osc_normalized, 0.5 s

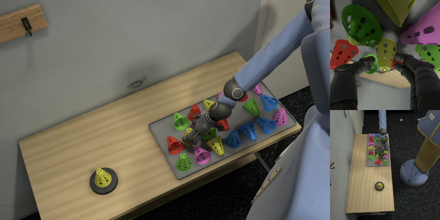R 623 -317 66, 50 13 -85, -26 97 0, 50, tips 0 -37 177, 15 35 178, -15 35 178. Base. Camera 55 487 1570, 39 -45 -80, -82 -57 -8

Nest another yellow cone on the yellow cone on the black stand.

[-0.001, -0.001, -0.004, 0.000, 0.000, 0.000, 0.55, 0.000, 0.059, 0.000, 0.000, -0.048, -0.001, 0.000, -0.053, 0.000, 0.000, 0.000, 0.000]
